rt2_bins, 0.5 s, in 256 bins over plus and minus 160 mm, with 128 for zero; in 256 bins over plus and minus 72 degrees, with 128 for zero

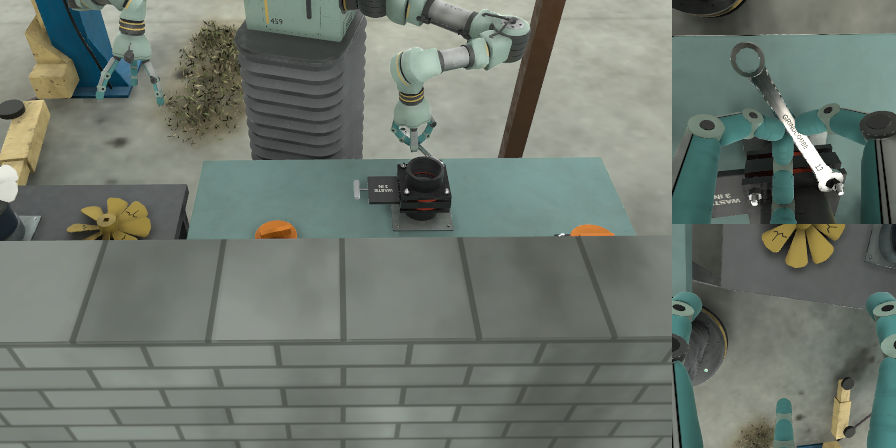R 431 -323 1073, 33 -9 -94, -9 -99 7, 142, tips 0 -82 147, 71 41 147, -71 41 147. L 320 389 963, -7 10 -99, -71 69 12, 7, tips 0 19 133, 7 -4 133, -6 -5 132. Base. Camera 1559 534 1979, -66 -19 -73, -27 96 -1

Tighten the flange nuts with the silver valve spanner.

0 128 128 128 128 128 128 0 128 128 128 128 128 128 128 128 128 125 124 128 128 128 128 255 128 126 127 126 129 126 131 129 126 128 128 128
